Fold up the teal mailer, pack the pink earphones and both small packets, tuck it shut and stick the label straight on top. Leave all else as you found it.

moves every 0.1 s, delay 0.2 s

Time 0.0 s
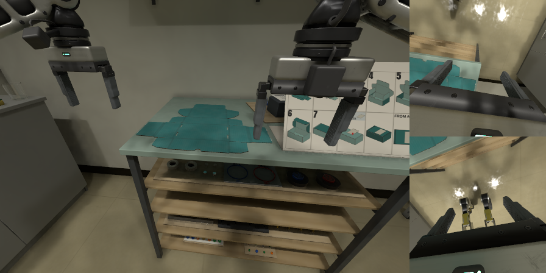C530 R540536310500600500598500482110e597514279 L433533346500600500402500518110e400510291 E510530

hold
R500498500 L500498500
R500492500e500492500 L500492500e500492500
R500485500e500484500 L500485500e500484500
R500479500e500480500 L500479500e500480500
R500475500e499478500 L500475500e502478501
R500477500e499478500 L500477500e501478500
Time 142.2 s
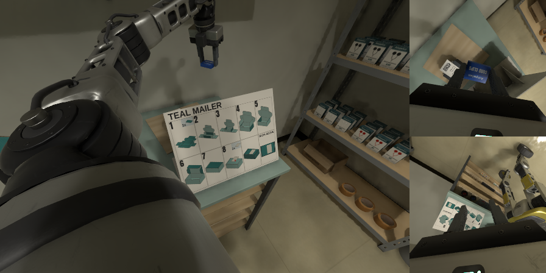C544 R609565245469588537465526410050e605547163 L506555416512597522587500450051e457524349 E555543

B431502466
B431502465
B430503465
R500500500 B430503465
L499500500500501499500 B431502466
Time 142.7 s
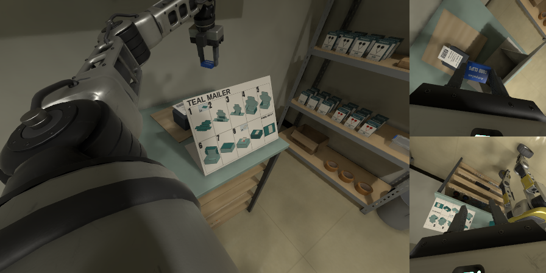C543 R610565245469588537465526410050e605547163 L506555416512597522587500450051e457524349 E555543

B433502467
L500500500500500500500 B436502468
B439502469
B443501471
B447501474
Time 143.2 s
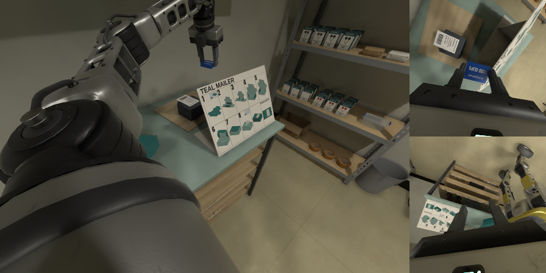C543 R610565245469588537465526410050e605547163 L506555416513597522586500450051e457524349 E555543

B452501476
R500500501 L500501501 B458501479
B464501482
L500501501 B470500485
B477500489
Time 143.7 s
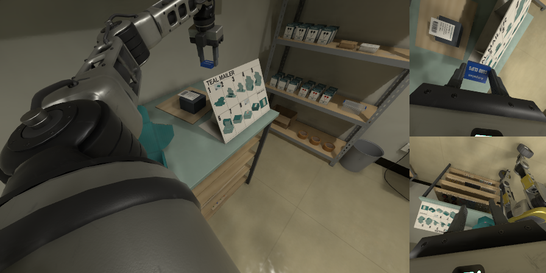C543 R610565245469588537465526410050e605547163 L506555416513597522586500450051e457524349 E555543

B484500492
B492500496
B498500500
R501501501 B500500506
B500500513
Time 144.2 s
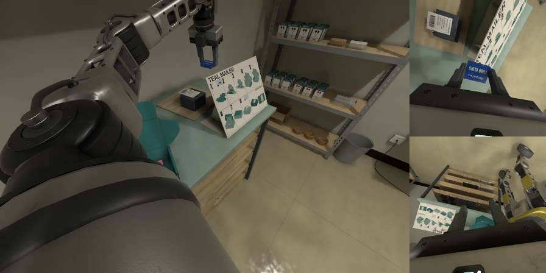C543 R610565245469588537465526410050e605547163 L506555416513597522586500450051e457524349 E555543

B500500521
R499499501 L498500500 B500500529
B500500536
B500500542
B499500548
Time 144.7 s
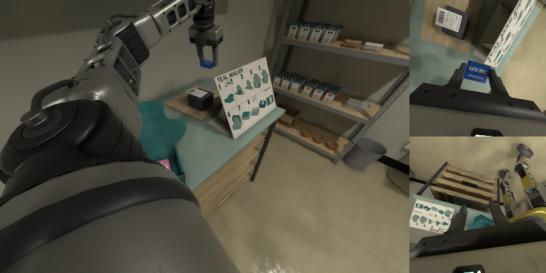C543 R609565245469588537465526410050e605547163 L506555416513597522586500450051e457524349 E555543

L499500500 B499500555
B500500560
R500500501 B500500565
B500500569
L499500500500499500500 B500500573
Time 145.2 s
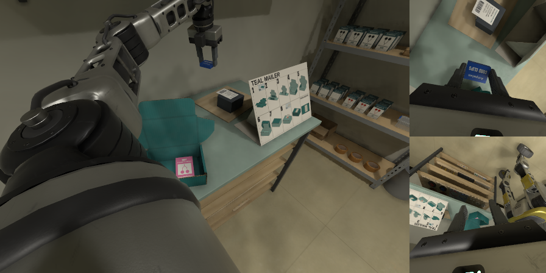C543 R609565246469588537465526410050e605547163 L505555416513597522586500450051e456524349 E555543

R499500500 B500500576
B500500578
B500500580
B500500581
R500500500 B500500581
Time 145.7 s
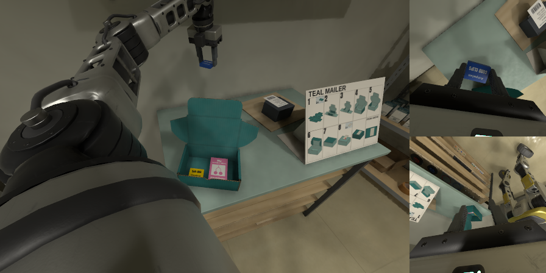C544 R609565246469588537465526410050e605547163 L505555416513597522587500450051e456524349 E555543

B500500581
B500500580
B500500579
B500500576
B500500573
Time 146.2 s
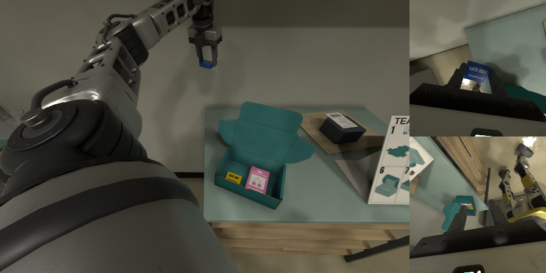C544 R609565246469588537465526410050e605547163 L505555416513597522587500450051e456524349 E555543

B500500569
B500500565
B500500560
B500500555
R500500499 L501500500 B500500549
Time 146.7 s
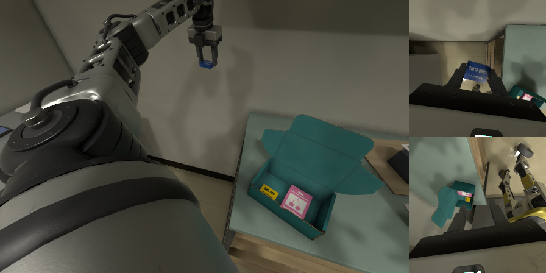C544 R609565246469588537465526410050e605547163 L505555416513597522587500450051e456524349 E555543

B500500542
B500500535
L501499499 B500500529
B500500522
L501500500 B500500514
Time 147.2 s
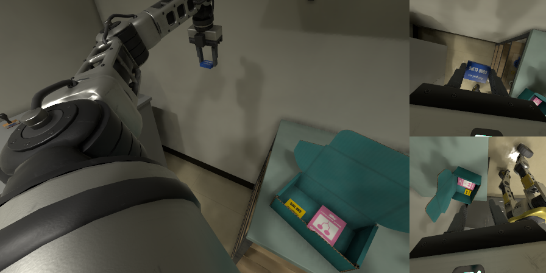C544 R609565246469588537465526410050e605547163 L506555416513597522587500450051e456524349 E555543

R501500499 L502500500 B500500507
hold
hold
L499500500500501500500
hold
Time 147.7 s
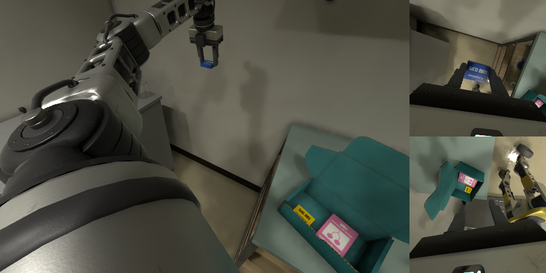C544 R610565245469588537465526410050e605547163 L506555416513597522587500450051e457524349 E555543

L500500500500500500500
hold
hold
hold
E496500
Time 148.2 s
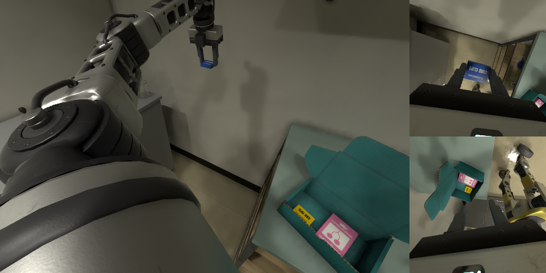C544 R610565245469588537465526410050e605547163 L506555416513597522587500450051e457524349 E555543

E477504
E446509
E412516
E387520
E377522
E385520
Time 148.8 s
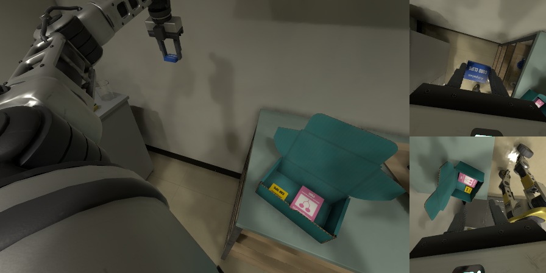C546 R602564272461588528489526404050e618546192 L459554411507597525596500473051e428523335 E541546

E409516
E444510
hold
hold
hold
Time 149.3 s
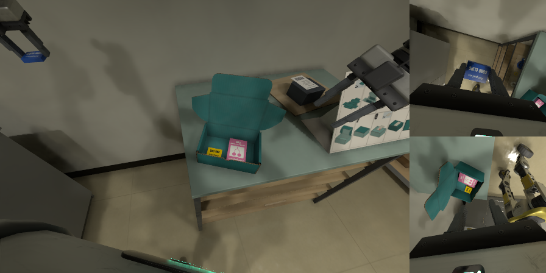C551 R568562317452588505538526411050e622544255 L375553368494597525597500524051e386522286 E511551

hold
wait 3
R500504500e500504500 L500504500e500504500
R500510500e500510500 L500510500e500510500
R500516500e500516500 L500516500e500516500
R500522500e500520499 L500521500e500520499
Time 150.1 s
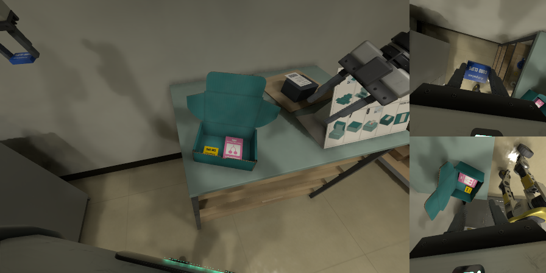C551 R567562319452588505539526412050e622544258 L373553366493597525597500526051e385522284 E510551

R500525500e500522499 L500525500e499522499
R500524500e500521499 L500524500e499521499
R500519500e500519500 L500519500e500519500
R500518500e500519500 L500518500e500519500
R500519500e500519500 L500519500e500519500
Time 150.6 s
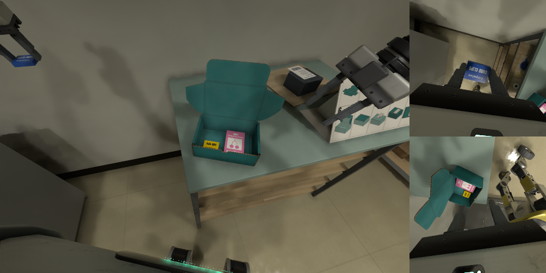C551 R566564319452588504539526412050e622545257 L373555366493597525597500526051e385522283 E510551

R500519500e500519500 L500519500e500519500
R500519500e500519500 L500519500e500519500
R500518500e500518500 L500518500e500518500
R500517500e500518500 L500517500e500518500
R500517500e500518500 L500517500e500518500
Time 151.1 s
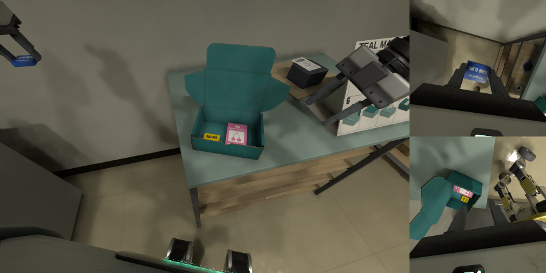C551 R566564319452588504539526412050e622545257 L373555366493597525597500526051e385522283 E510551

R500518500e500518500 L500518500e500518500
R500516500e500517501 L500516500e501517501
R500511500e500515502 L500511500e502515502
hold
hold
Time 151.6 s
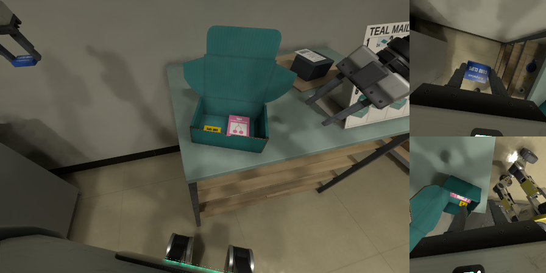C551 R566563319452588504539526412050e622545257 L373554366493597525597500526051e385522283 E510551

hold
hold
hold
L507501497500506501500
L516502495499513502500
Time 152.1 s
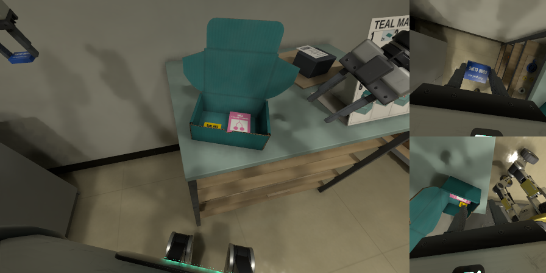C551 R566562319452588504539526412050e622544258 L373552366493597525597500526051e385521284 E510551

L528503492498522503500
L537504489498529505500
L541503487498534506500
L543503487498536505500
L545503487497537505500
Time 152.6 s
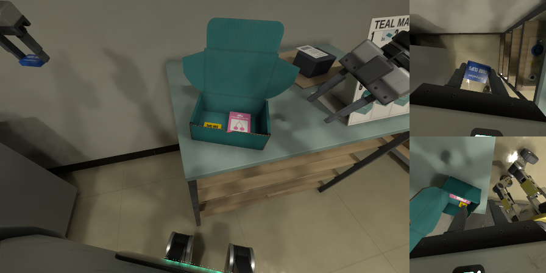C551 R566562319452588504539526412050e622544258 L384553362496597525600506494051e383523280 E510551

L545503487497537506500
L545502486497537506500
L545501486497537505500
L544502486497536505500
L543503485498536506500e506494509
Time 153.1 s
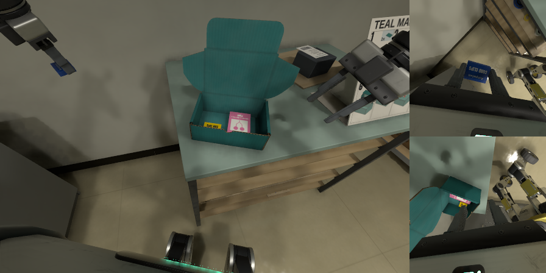C551 R566562319452588504539526412050e622544258 L409555355501598521571515431051e383524279 E510551

L543505486499537506500
L542505487500537506500
L541505487500536506500
L541504487501536506500
L541505488501537506500
